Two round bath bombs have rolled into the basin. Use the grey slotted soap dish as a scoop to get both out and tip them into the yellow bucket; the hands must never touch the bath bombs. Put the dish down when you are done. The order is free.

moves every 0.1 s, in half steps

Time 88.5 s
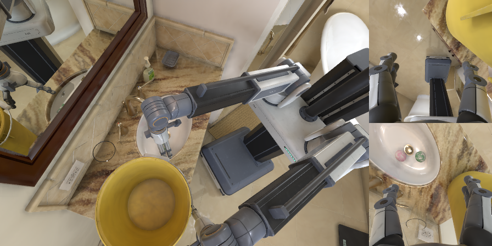C565 R489666305499600500543500410126t500425646i512574647m488574647e511611316 L526667230500600500457500590126t500575645i512426647m488426647e548612240

R502498501t500501500i500499500m500499500 L502498501
R505498510500504500500t500509500i500491500m500491500 L512492503
R510498525501510503500t500507502i500498501m500498501 L526484507501502498500
R515498547503520507500t500512504i500491503m500491503 L544470516502504497500
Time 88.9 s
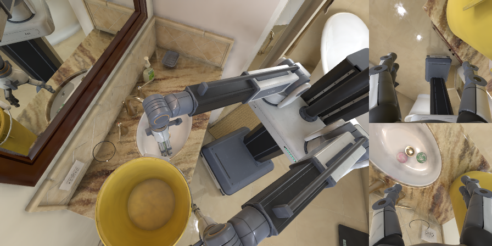C565 R490666308498600500539501408120t500432647i512569647m488569647e512611318 L529665230501600501457500591126t500575645i512426647m488426647e550611240

R520498566505528508500t500502499i500497499m500497499 L558458524504504493500
R524500583505536508500t500499498i500498499m500498499 L568456538504502498500
R526500591505538508500t500497497i500501498m500501498 L574462551501500503500
R527502594506540509500t500501499i500498499m500498499 L581482555495498511500
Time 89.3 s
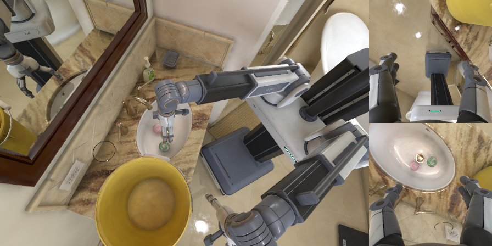C565 R494667325494600504516505401115t500434646i512565647m488565647e519612329 L542658238501600502459499591126t500575645i512426647m488426647e561605246

R527502594506540509500t500508502i500493501m500493501 L584500543491498518500
R527504594506540509500t500521502i500484502m500484502 L576510526490496520500
R525504593506540509500t500503500i500498500m500498500 L560508516492496514500
R524504595506540509500t500507500i500494500m500494500 L536504510495498509500
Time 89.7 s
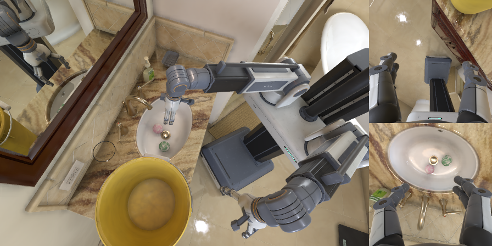C565 R498668343490599511487509401093t500445647i512556648m488556648e527614342 L556660243489599495456500590126t500575645i512426647m488426647e582608256

R522506594506542509500t500489498i500508498m500508498 L516500505
R522508594507542507500
R520510593507540507500
R518510593507540507500
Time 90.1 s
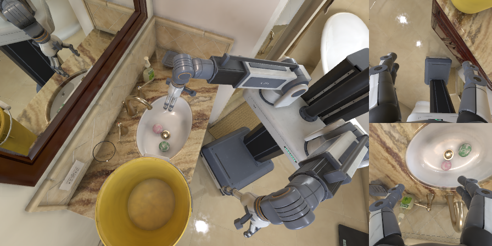C565 R502670362488598518460512409108t500437646i512562647m488562647e533617355 L556660244488599495457500590126t500575645i512426647m488426647e585608257

R517510590507540507500
R516512592507540507500
R514514591507540507500
R512516590507540507500
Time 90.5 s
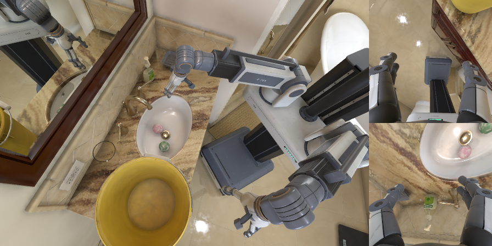C565 R505673381490596525436513425109t500437646i512562646m488562646e535620366 L556660244488599495457500590126t500575645i512426647m488426647e585608257

R509518588507540507500
R508518590507540507500
R505520590507542507500
R504522589507542507500
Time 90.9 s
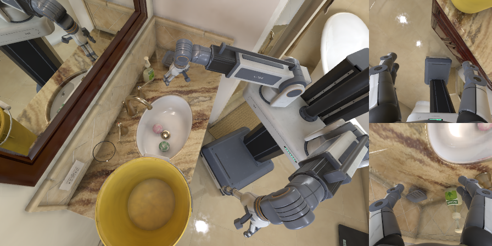C565 R506677399493595532416512447109t500437646i512562646m488562646e535624377 L556660244488599495457500590126t500575645i512426647m488426647e585608257

R500524587507540507500
R497526588507540507500
R495528588507540507500
R493528587509540505500
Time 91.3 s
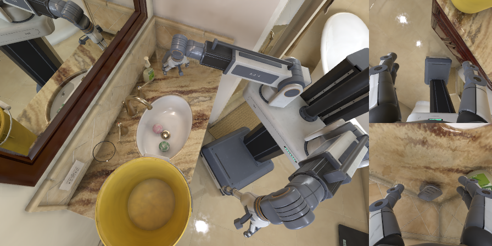C565 R505683417499593537404510473109t500437646i512562646m488562646e531630389 L556660244488599495457500590126t500575645i512426647m488426647e585608257

R490530588509540505500
R489532587507540507500
R487532589507540507500
R484534587507540507500
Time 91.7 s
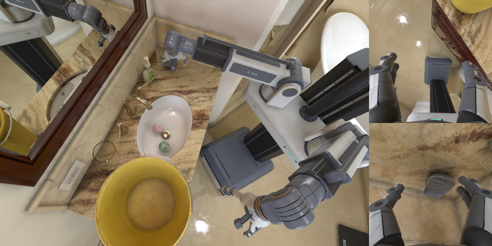C565 R502690435507591541400507501109t500437646i512562646m488562646e524636402 L556660244488599495457500590126t500575645i512426647m488426647e585608257

R482534586507540507500
R483534584507538507500
R485530578507536507500
R487526563506530506500
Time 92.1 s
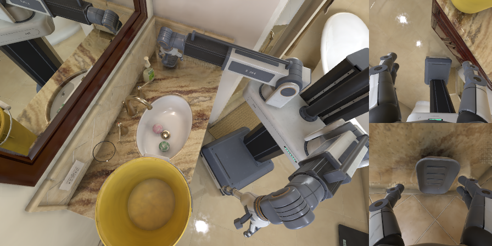C565 R499697451514590542404502527109t500437646i512562646m488562646e515642415 L556660244488599495457500590126t500575645i512426647m488426647e585608257

R490518546505522503500
R495510527503512502500
hold
R502498501
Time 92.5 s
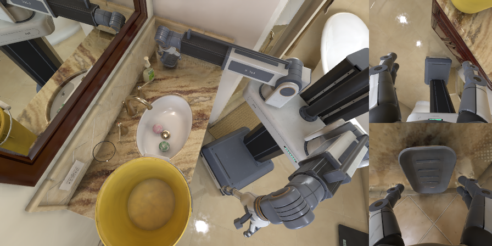C565 R498699456516589543406500534109t500437646i512562646m488562646e511645421 L556660244488599495457500590126t500575645i512426647m488426647e585608257

hold
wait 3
R501494498 L504496500
L506496499
R503494499
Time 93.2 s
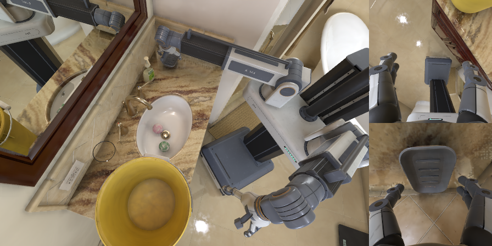C565 R498699456516589543406500534109t500437646i512562646m488562646e512645421 L557660244488599495457500590126t500575645i512426647m488426647e585608257

hold
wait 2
R501500498
R502506497500502500500
R500508496
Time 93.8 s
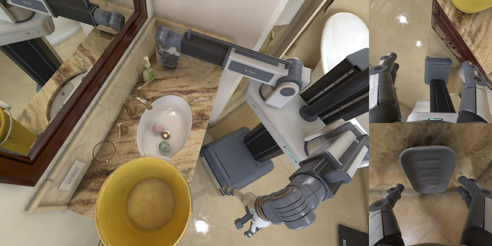C565 R498699456516589543406500534109t500437646i512562646m488562646e512645421 L557660244488599495457500590126t500575645i512426647m488426647e585608257

R500508496
R500508496
R502510497499502502500
R502510497
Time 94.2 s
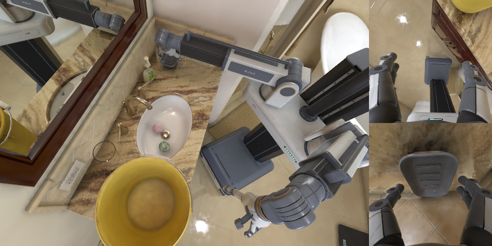C565 R498702455516589542406500535109t500437646i512562646m488562646e511647420 L557660244488599495457500590126t500575645i512426647m488426647e585608257

R503510499
R503510499
R502510501
R502508501
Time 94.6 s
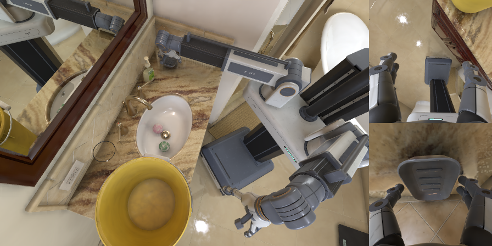C565 R498704455516589542407500536109t500437646i512562646m488562646e512649420 L557660244488599495457500590126t500575645i512426647m488426647e585608257

R503508499
R503496499
hold
hold
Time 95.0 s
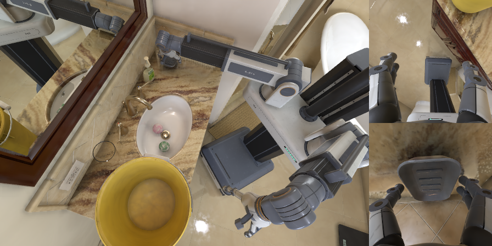C565 R498704455515589542407499536109t500437646i512563646m488562646e512649420 L557660244488599495457500590126t500575645i512426647m488426647e585608257

hold
hold
hold
Rt500507500i500494500m500494500
hold
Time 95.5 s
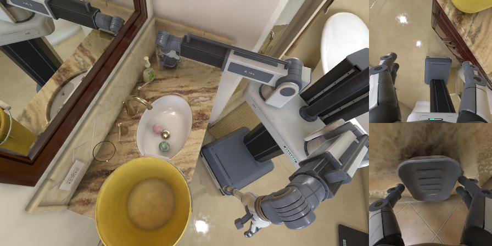C565 R498704455516589542407500536103t500440646i512560646m488560646e512649420 L557660244488599495457500590126t500575645i512426647m488426647e585608257

Ri500494500m500494500
Rt500501500i500494500m500494500
Ri500494500m500494500
Rt500501499i500494500m500494500
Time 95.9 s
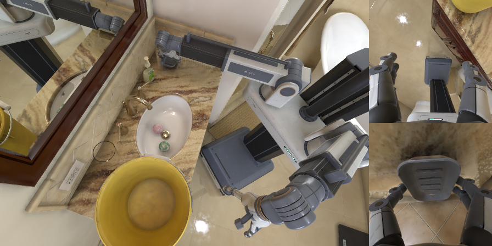C565 R498704455516589542407500536093t500443646i512553646m488553646e512649420 L557660244488599495457500590126t500575645i512426647m488426647e585608257

Rt500503499i500494500m500494500
Rt500504500i500494500m500494500
Rt500504500i500494500m500499500
Rt500504500i500494500m500501500
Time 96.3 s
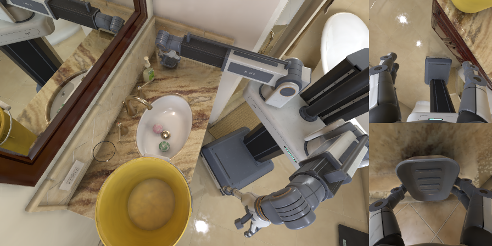C565 R498704455516589542407500536085t500446645i512547646m488550646e512649420 L557660244488599495457500590126t500575645i512426647m488426647e585608257

Rt500499500i500494500
Ri500494500
Rt500510501i500493501m500492501
Rt500523500i500486500m500484500
Rt500533496i500479498m500477498
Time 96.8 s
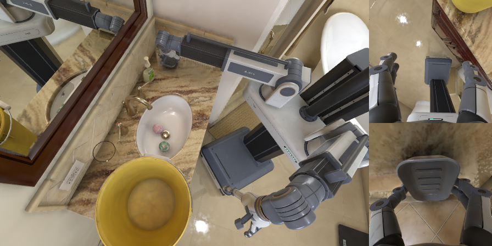C565 R498704455516589542407500536081t500449646i512545646m488549647e512649420 L557660244488599495457500590126t500575645i512426647m488426647e585608257

Rt500530496i500477497m500477498
Rt500530496i500475497m500475498
Rm500474497
Rt500529496
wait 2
R502484497
R502470489501504503500
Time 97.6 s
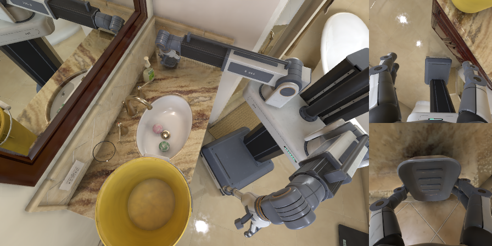C565 R498703454516589542407500536080t500450645i512546646m488549647e512649420 L557660244488599495457500590126t500575645i512426647m488426647e585608257

R503464462503512511500
R507468431506520518500
R510472412505526522500
R508472406505530526500
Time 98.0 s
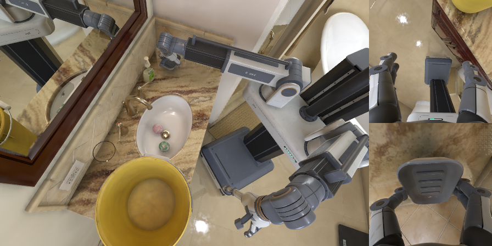C565 R499697441511590543414487548075t500454645i512545647m488548647e516644410 L557660244488599495457500590126t500575645i512426647m488426647e585608257

R506474407504532528500
R504474411502530527500
R500476416502530527500
R500478420500530526500
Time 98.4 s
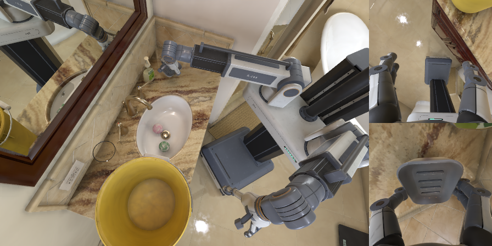C565 R499693423502590543430470565075t500454645i512545647m488548647e522640395 L557660244488599495457500590126t500575645i512426647m488426647e585608257

R497482425499528528500
R494484430498528529500
R492486434497526531500
R491486438497526531500
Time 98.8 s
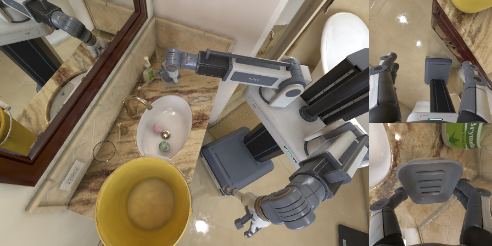C565 R497691409492590543451459577075t500454645i512545647m488548647e526638383 L557660244488599495457500590126t500575645i512426647m488426647e585608257

R491488443497524531500
R491490445496524533500
R493494446493524534500
R493496446493522534500
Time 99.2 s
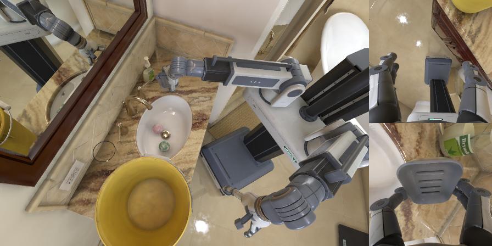C565 R495689398479588542475453585075t500454645i512545647m488548647e532638374 L557660244488599495457500590126t500575645i512426647m488426647e585608257

R492498448493522534500
R490502447493520534500
R488506448493520534500
R486510447492520535500
